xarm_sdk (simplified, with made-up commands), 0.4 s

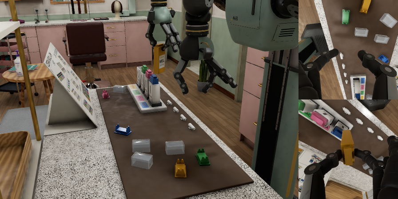R 454 -56 1034, 0 2 -100, -64 77 1, 17, tips 0 -18 144, 23 81 144, 0 16 146, -23 82 143. L 453 280 975, -1 0 -100, 98 -18 -1, 38, tips 0 29 145, 23 -102 130, 0 -27 147, -23 -100 132. Base. Camera 765 953 1231, -24 -90 -37, -96 26 -3
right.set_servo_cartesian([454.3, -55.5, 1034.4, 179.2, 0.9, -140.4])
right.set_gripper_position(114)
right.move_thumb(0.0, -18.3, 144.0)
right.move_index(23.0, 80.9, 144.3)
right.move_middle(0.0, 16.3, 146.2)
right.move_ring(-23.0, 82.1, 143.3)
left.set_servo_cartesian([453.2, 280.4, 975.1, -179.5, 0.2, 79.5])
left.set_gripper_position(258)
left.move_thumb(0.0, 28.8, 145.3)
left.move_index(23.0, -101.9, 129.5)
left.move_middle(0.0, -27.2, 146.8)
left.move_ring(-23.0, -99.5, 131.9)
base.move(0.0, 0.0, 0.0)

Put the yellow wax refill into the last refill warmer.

right.set_servo_cartesian([458.5, -148.7, 1034.6, 179.4, 0.5, -123.5])
right.set_gripper_position(16)
right.move_thumb(0.0, 9.0, 129.4)
right.move_index(23.0, 80.3, 144.6)
right.move_middle(0.0, -25.3, 119.3)
right.move_ring(-23.0, 77.7, 145.4)
left.set_servo_cartesian([452.9, 279.6, 975.4, -179.5, 0.1, 79.5])
left.set_gripper_position(253)
left.move_thumb(0.0, 28.7, 145.4)
left.move_index(23.0, -101.6, 129.6)
left.move_middle(0.0, -27.1, 146.9)
left.move_ring(-23.0, -103.8, 127.6)
